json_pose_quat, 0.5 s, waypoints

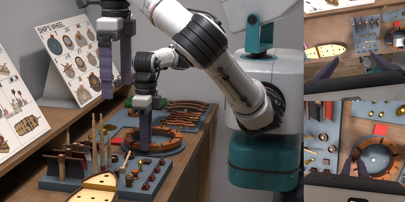R 395 -8 29, 0 0 -100, -1 -100 0, 21. L 380 290 289, 0 0 -100, 0 -100 0, 128. Base. Camera 1 1392 584, 25 -93 -27, -97 -26 -1
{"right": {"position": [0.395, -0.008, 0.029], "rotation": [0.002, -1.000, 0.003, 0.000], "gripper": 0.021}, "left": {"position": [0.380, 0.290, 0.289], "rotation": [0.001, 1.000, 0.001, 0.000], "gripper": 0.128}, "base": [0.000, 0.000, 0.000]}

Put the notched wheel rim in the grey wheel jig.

{"right": {"position": [0.395, -0.008, 0.019], "rotation": [0.001, -1.000, 0.004, 0.000], "gripper": 0.000}}
